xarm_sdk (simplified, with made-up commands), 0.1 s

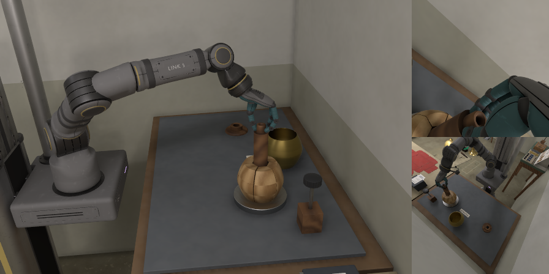R 588 -80 239, 0 0 -100, 98 -22 0, 17, tips 12 22 105, 18 51 106, 3 51 104. Base. Camera 418 -992 694, 2 89 -46, 100 -5 -5
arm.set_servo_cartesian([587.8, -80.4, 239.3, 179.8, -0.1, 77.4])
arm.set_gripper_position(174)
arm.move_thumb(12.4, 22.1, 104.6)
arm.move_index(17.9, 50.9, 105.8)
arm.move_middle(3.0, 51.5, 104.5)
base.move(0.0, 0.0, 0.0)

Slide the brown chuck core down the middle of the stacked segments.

arm.set_servo_cartesian([587.9, -81.1, 234.5, 179.9, -0.3, 77.4])
arm.set_gripper_position(20)
arm.move_thumb(14.3, 36.2, 100.7)
arm.move_index(17.4, 41.7, 102.1)
arm.move_middle(3.6, 48.0, 103.3)
base.move(0.0, -0.1, 0.0)
